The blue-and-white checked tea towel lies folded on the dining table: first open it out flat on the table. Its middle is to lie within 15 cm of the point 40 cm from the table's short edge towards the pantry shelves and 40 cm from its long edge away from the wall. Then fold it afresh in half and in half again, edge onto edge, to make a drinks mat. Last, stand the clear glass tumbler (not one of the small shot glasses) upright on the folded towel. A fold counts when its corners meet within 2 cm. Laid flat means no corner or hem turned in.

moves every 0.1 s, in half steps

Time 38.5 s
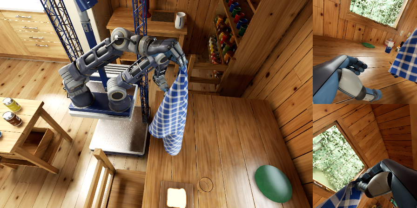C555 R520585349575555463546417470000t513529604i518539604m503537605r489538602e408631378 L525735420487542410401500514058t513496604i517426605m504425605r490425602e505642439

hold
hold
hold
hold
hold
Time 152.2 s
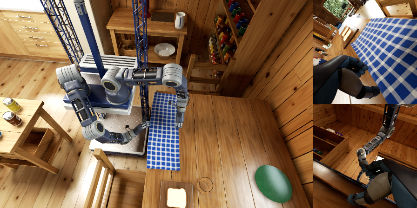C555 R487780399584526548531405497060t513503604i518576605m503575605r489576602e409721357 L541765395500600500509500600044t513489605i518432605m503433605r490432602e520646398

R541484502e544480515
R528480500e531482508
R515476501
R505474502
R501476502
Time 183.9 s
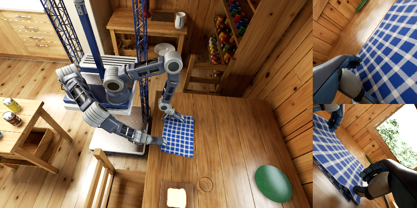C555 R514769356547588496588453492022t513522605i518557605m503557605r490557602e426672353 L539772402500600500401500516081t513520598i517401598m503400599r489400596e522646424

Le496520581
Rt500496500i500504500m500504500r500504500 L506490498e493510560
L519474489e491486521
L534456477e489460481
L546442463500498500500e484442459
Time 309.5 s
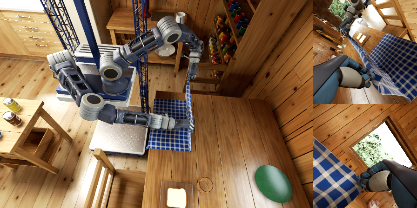C555 R549706354569573494572431494000t515538604i519544606m503539605r489538602e424656352 L557704450500600500509500600000t521462603i518454607m505473598r490461603e514608437

R455542504 L453542507
R455542504501500497500 L453542505
R455540504 L453542505e499502515
R457540505499500498500 L453542505
R463534505499500496500 L460534507
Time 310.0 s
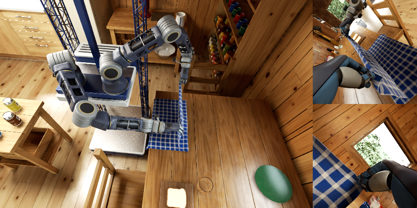C555 R538717355570571494571430494000t515538604i519544606m503539605r489538602e416663347 L545716452500600500509500600000t521462603i518454607m505473598r490461603e514609440

R469528503 L469526503
R484512502 L484514502
R494502502
hold
hold
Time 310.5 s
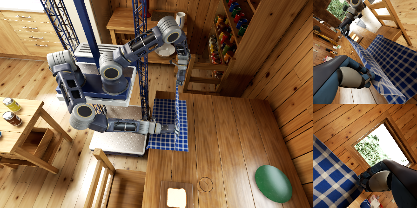C555 R534721355571570494570429494000t515538604i519544606m503539605r489538602e413666346 L541720452500600500509500600000t521462603i518454607m505473598r490461603e514610441

hold
hold
hold
hold
hold
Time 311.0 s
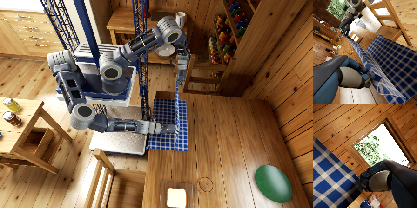C555 R534721355571571494570429494000t515538604i519544606m503539605r489538602e413666346 L541720452500600500509500600000t521462603i518454607m505473598r490461603e514610441

hold
hold
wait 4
R486510503e488514496 L486510503
R473524502497502499500 L474524504501502502500
R463534503497502497500 L463534503500504504500
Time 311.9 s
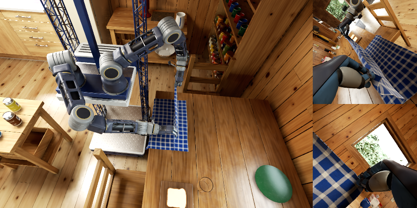C555 R530725355571570493570429494000t515538604i519544606m503539605r489538602e411669345 L538723452499600500510500600000t521462603i518454607m505473598r490461603e514611441

R459538505499502496500 L459538505500506504500
R458538503499502496500 L457542505500506504500
R458538503497502499500 L457540505500506504500e517532494
R458538503497502499500 L457540505500506504500e518534491
R458540503497502497500 L459540505501506504500
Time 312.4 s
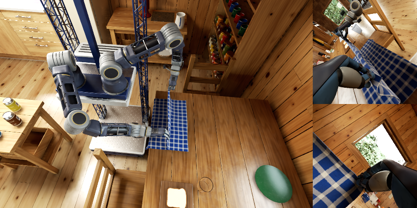C555 R519736356572568490568427494000t515539604i519544606m503539605r489538602e403676344 L527735453495600500515501599000t521462603i518454607m505473598r490461603e518618442

R458540503497502497500e480522499 L457540505501504504500
R458538503e489512498 L457540505500504504500
R460538502499502496500e489512500 L458540507500506504500
R460538502497504497500e490512502 L457540505500506506500
R458538503e496508501 L457540505500506504500
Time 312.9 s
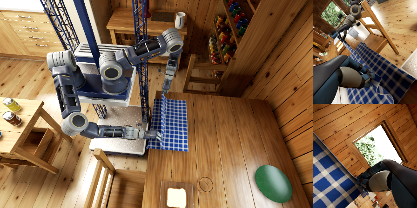C555 R509747356574566487566425494000t515539604i519544606m503539605r489538602e399681344 L515746454490599501520501598000t521462603i518453607m505473598r490461603e520627445

R458540503497502499500e492512501 L457540505500504504500e510540503
R458540501497502497500e493516503 L457540505500504504500e514546491
R458540501e497510503 L459540505501506504500
R460538502499502496500e496518506 L459542505501506504500i495533481
R462536501497504497500e489524506 L460540507500504504500
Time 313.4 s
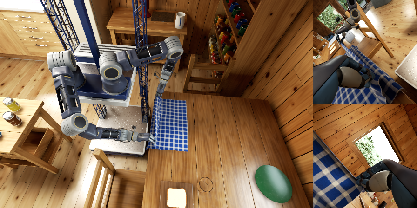C555 R498758357575564485564424494000t515539604i519544606m503539605r489538602e398684345 L504758455486599501524502597000t521462603i518453607m505473598r490461603e522638445

R467530502e498516505 L466532506500504504500
R477522500e510502505 L476522505
R489510498e510498503 L486512503
Re504500500 L497502503500502500500
hold
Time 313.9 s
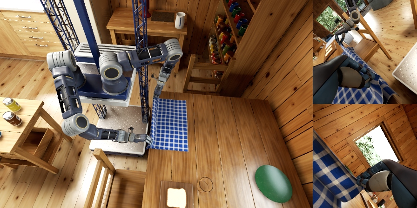C555 R493762357575564484564424494000t515539604i519544606m503539605r489538602e398686346 L500762455484599501526503597000t521462603i518453607m505473598r490461603e522644447

R500498500
hold
R496504500501502497500 L493504503500502500500
R483518500505502496500 L482518504501504502500
R472530500507504495500e491526510 L474532504500506504500
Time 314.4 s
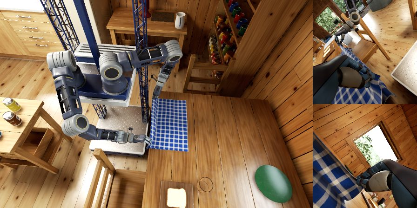C555 R491765357576563485563423492000t515539604i519544606m503539605r489538602e397688346 L497765455483599502528503596000t521462603i518453607m505473598r490461603e522645447

R468536499506504493500e501526515 L470536505500506504500e505550490
R470536499506502493500e510522515 L470536505500506504500e504552483
R474534499502502493500e515522518 L474534505500506504500e502544493
R478528498499502492500e515522518 L477530507e497536503
R480526499499502492500 L479526506501502502500
